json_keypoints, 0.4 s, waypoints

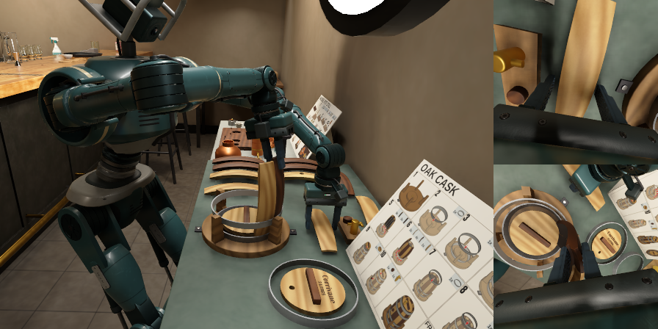R 472 -12 222, 26 -4 -96, 96 -12 26, 20. L 589 89 23, 0 0 -100, -93 -38 0, 66. Base. Camera 705 -790 531, -35 87 -36, 92 38 4
{"right": {"points": [440.6, -7.9, 338.1, 453.0, -9.8, 217.1, 491.2, -14.6, 227.7]}, "left": {"points": [588.8, 89.2, 143.5, 549.1, 73.1, 23.5, 628.4, 105.3, 23.4]}, "base": [0.0, 0.0, 0.000]}

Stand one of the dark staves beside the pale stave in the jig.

{"right": {"points": [440.7, -7.8, 332.1, 445.4, -8.9, 209.0, 498.9, -15.6, 223.8]}, "left": {"points": [589.0, 88.5, 138.2, 569.6, 80.4, 18.2, 608.5, 96.5, 18.2]}, "base": [-0.1, -0.1, 0.000]}
